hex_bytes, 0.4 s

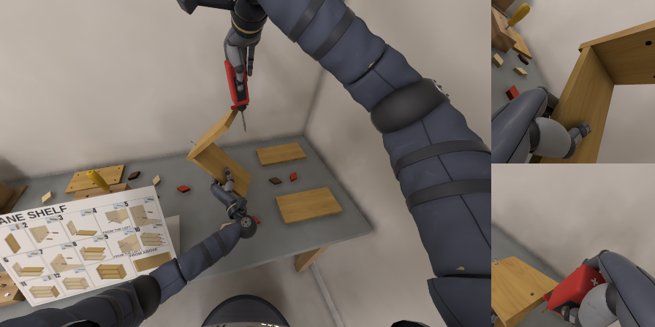R -23 190 457, 3 100 0, -28 1 96, 35, tips 12 26 123, 17 76 125, 4 77 125, -14 67 121, -28 71 109. L -77 521 438, 13 -1 99, 99 4 -13, 0, tips 32 -44 120, 19 -64 126, 5 -52 123, -11 -51 117, -26 -52 107. Base. Head 0 47. Camera 672, 0 73 68, 100 0 0

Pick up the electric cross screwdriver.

A0A8238F78127DE765CC78008008008008008008008008007F88468128008008006AC851812800800800FFF7CE8138297F181B7DB7F77EC8018007E18268028107FF800800800800800
